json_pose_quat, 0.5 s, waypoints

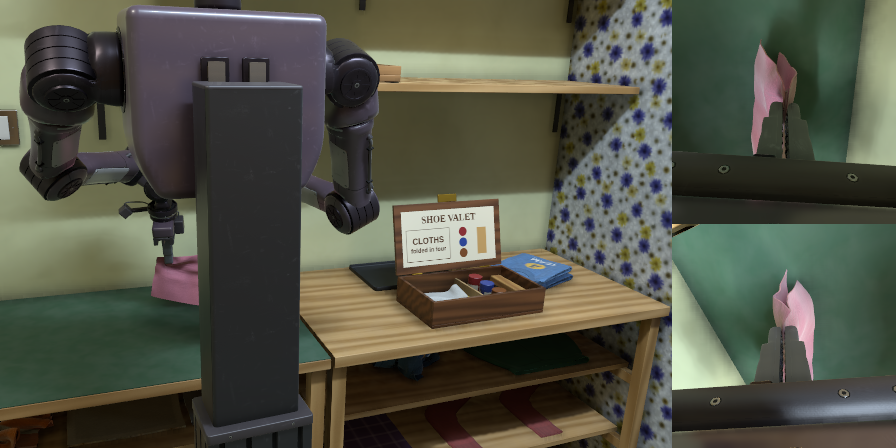R 550 -157 138, 28 3 -96, -93 25 -26, 2. L 595 15 136, 25 -11 -96, 93 -23 27, 3. Base. Camera -955 248 662, 88 -39 -27, -40 -92 4
{"right": {"position": [0.550, -0.157, 0.138], "rotation": [0.119, -0.608, 0.781, -0.074], "gripper": 0.002}, "left": {"position": [0.595, 0.015, 0.136], "rotation": [0.122, 0.781, 0.608, 0.067], "gripper": 0.003}, "base": [0.000, 0.000, 0.000]}

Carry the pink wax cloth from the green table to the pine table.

{"right": {"position": [0.546, -0.164, 0.139], "rotation": [0.123, -0.607, 0.782, -0.073], "gripper": 0.000}, "left": {"position": [0.591, 0.008, 0.138], "rotation": [0.121, 0.782, 0.607, 0.071], "gripper": 0.000}, "base": [-0.053, -0.115, 0.056]}
